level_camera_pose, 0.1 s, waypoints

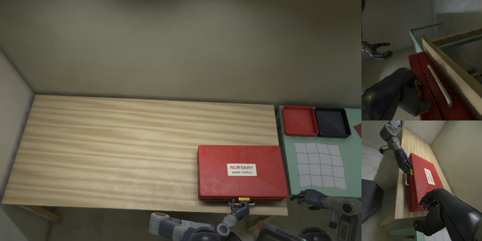R 656 1457 298, 0 100 0, -84 0 55, 40, tips 15 20 124, 21 74 126, 4 75 126, -13 75 122, -27 76 109. L 357 1581 342, 5 45 89, -100 2 5, 28, tips 15 -17 124, 15 -77 125, 6 -43 74, -10 -41 66, -22 -39 59. Base. Camera 2450, 2 89 46, 100 -3 0
R664864325500600500416500555040t500500500i500500500m500500500r500500500l500500500 L589895336505545589400502505028t500500500i500500500m500500500r500500500l500500500 B500500500

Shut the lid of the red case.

Rm500499500r500499500 L589896336505545589400502505028t500499500l500500499 B501500500
